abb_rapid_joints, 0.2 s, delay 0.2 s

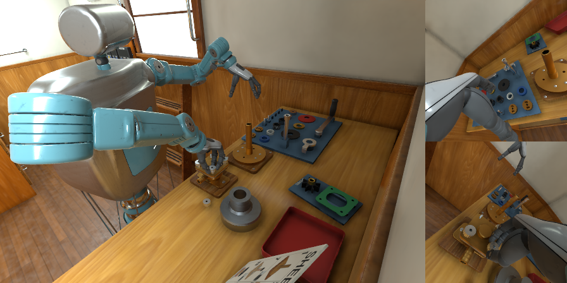R joints 123 30 -125 124 -112 29 -136, 412 -33 942, 0 -1 -100, 46 89 -1, 15, tips 14 31 124, 24 60 125, 5 61 125. L joints 36 67 -1 130 64 -96 37, 441 357 1041, 0 0 -100, -100 0 0, 96, tips 15 12 123, 21 -106 124, 4 -106 125. Torso joints 277. Base. Camera 630 -548 1397, -31 78 -54, 95 31 -9
T_ROB_R: MoveAbsJ [122.8,30.3,-124.9,123.9,-112.4,29.5,-135.9], vmax, fine, tool0;
T_ROB_R: g_MoveTo 15.0;
T_ROB_R: Set_thumb [13.9,30.6,124.1];
T_ROB_R: Set_index [24.3,59.7,125.3];
T_ROB_R: Set_middle [5.5,61.5,125.3];
T_ROB_L: MoveAbsJ [35.6,66.5,-1.4,129.7,64.5,-95.5,36.6], vmax, fine, tool0;
T_ROB_L: g_MoveTo 96.0;
T_ROB_L: Set_thumb [15.1,12.0,123.1];
T_ROB_L: Set_index [21.2,-105.7,124.2];
T_ROB_L: Set_middle [4.1,-106.2,125.3];
Set_torso [276.8];
Set_base [0.0,0.0,0.0];

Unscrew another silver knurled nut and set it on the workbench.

T_ROB_R: MoveAbsJ [125.0,29.8,-126.4,122.7,-105.2,26.1,-144.3], vmax, fine, tool0;
T_ROB_R: g_MoveTo 0.0;
T_ROB_R: Set_thumb [17.4,62.1,111.4];
T_ROB_R: Set_index [21.1,44.8,118.7];
T_ROB_R: Set_middle [5.2,45.4,117.5];
T_ROB_L: MoveAbsJ [35.6,66.5,-1.5,129.7,64.4,-95.5,36.6], vmax, fine, tool0;
Set_base [0.1,0.0,0.0];
